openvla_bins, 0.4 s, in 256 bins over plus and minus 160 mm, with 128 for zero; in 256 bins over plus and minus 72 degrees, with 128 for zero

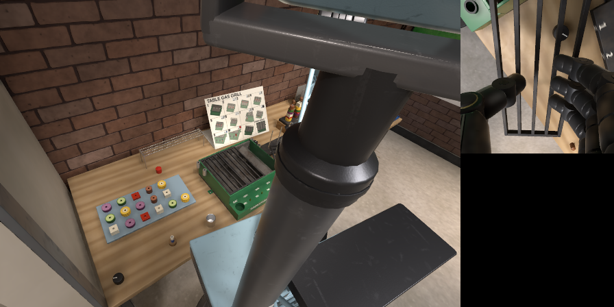R 348 -26 1214, -8 72 69, -10 -69 71, 32, tips 0 -27 175, 30 28 178, 0 28 178, -30 28 178. Base. Camera 947, 9 -73 -68

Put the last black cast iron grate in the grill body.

67 124 121 124 157 155 29 128 128 128 128 128 128 128 128 128 128 128 128 128 128 128
